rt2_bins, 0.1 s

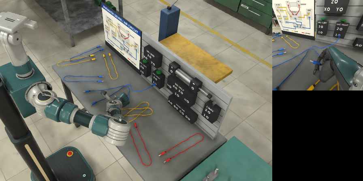R 476 -95 61, 9 59 -80, 99 6 15, 0, tips 19 36 106, 19 56 107, 7 45 63, -11 43 55, -22 42 50. Base. Camera -64 -973 1277, 41 53 -74, 79 -61 0

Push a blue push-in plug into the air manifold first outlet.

0 136 113 128 125 132 102 255 128 129 128 128 127 127 128 128 128 128 128 128 128 128 128 128 128 128
